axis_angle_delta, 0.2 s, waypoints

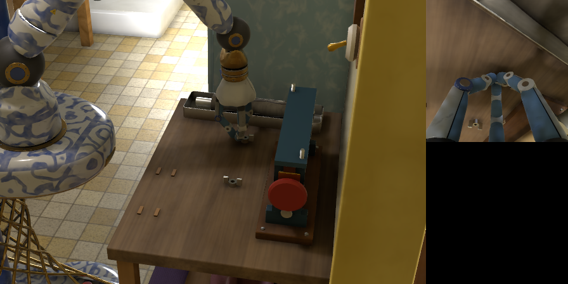R 490 185 27, 5 1 -100, 100 -3 5, 2, tips 0 -9 146, 7 3 147, -9 4 147. Base. Camera 726 -1081 840, -19 82 -55, 97 22 0

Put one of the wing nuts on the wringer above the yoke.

position: 0.1 0.0 2.3; gripper: 0.0; thumb: 0.0 0.4 -0.2; index: -1.1 -0.4 -0.6; middle: 1.0 -0.3 -0.5
